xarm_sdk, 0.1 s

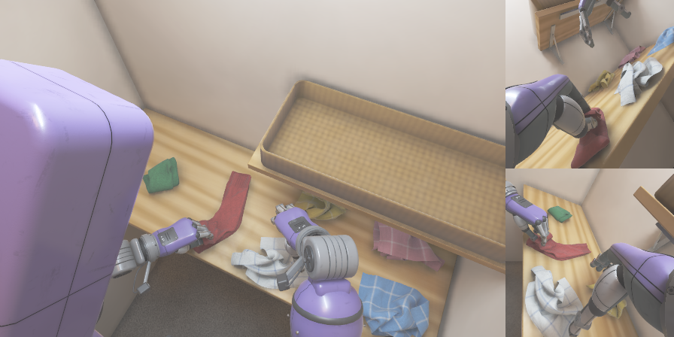R 380 -131 963, 0 0 -100, 65 76 0, 96, tips 15 -12 123, 21 106 124, 4 107 125, -13 107 122. L 341 73 832, 45 -31 -84, -69 48 -54, 0, tips 16 -42 122, 16 -56 124, 7 -45 63, -10 -43 55. Base. Camera 132 -212 1748, 42 26 -87, 44 -90 -5
right.set_servo_cartesian([379.9, -130.5, 962.6, -180.0, -0.1, 139.8])
right.set_gripper_position(850)
right.move_thumb(15.1, -12.1, 123.1)
right.move_index(21.0, 106.0, 124.1)
right.move_middle(4.0, 106.5, 125.3)
right.move_ring(-12.5, 106.7, 121.6)
left.set_servo_cartesian([340.8, 73.5, 832.1, -147.0, 0.1, -124.9])
left.set_gripper_position(0)
left.move_thumb(15.8, -42.1, 122.3)
left.move_index(16.4, -56.1, 124.2)
left.move_middle(6.5, -44.7, 62.9)
left.move_ring(-10.0, -42.8, 55.3)
base.move(0.0, 0.0, 0.0)

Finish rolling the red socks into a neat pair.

right.move_thumb(14.9, -12.0, 123.1)
right.move_index(21.1, 105.6, 124.3)
right.move_middle(3.9, 106.3, 125.3)
right.move_ring(-12.6, 106.7, 121.6)
left.set_servo_cartesian([339.0, 73.0, 831.6, -150.4, -0.2, -124.9])
left.move_thumb(18.8, -66.1, 111.3)
left.move_index(21.4, -30.2, 112.2)
left.move_middle(6.5, -44.7, 62.8)
left.move_ring(-10.0, -43.8, 55.3)
base.move(-0.1, 0.1, 0.0)
